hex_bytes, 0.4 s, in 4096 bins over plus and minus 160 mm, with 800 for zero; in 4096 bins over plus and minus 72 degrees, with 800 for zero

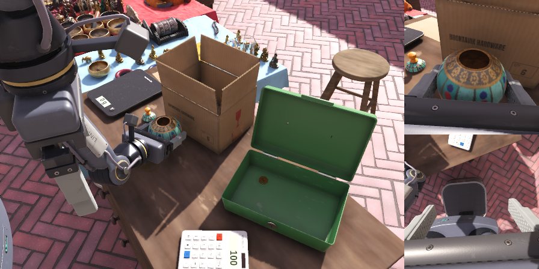R -151 287 248, 0 100 0, 31 0 -95, 110. L -118 611 635, 46 31 83, 88 0 -48, 87. Camera 1456, -3 70 71, 100 4 0

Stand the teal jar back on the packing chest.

7FC7FF7FE8008008000006E27E68748038048084CF
